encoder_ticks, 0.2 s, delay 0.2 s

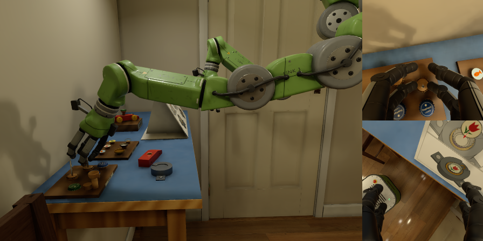R joints 8 -2 64 67 123 163 144, 548 -202 119, 19 23 -95, 80 -60 2, 126, tips 18 -74 147, 18 74 147, -18 74 147, -18 -74 147. L joints 5 40 23 38 23 -80 113, 797 257 51, 54 4 -84, 8 -100 0, 16, tips 18 16 147, 18 -16 147, -18 -16 147, -18 16 146. Torso joints 678. Base. Camera 350 776 288, 28 -93 -23, -96 -28 -3
2144,2023,2777,2806,3450,3904,3684,126,18,-74,147,18,74,147,-18,74,147,-18,-74,147,2103,2501,2310,2484,2311,1132,3329,16,18,16,147,18,-16,147,-18,-16,147,-18,16,146,678,0,0,2048

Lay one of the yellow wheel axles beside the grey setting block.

2144,2023,2776,2806,3451,3904,3684,126,18,-74,147,18,74,147,-18,74,147,-18,-74,147,2103,2500,2310,2485,2311,1133,3329,4,18,9,147,18,-9,147,-18,-10,147,-18,11,146,678,0,0,2048
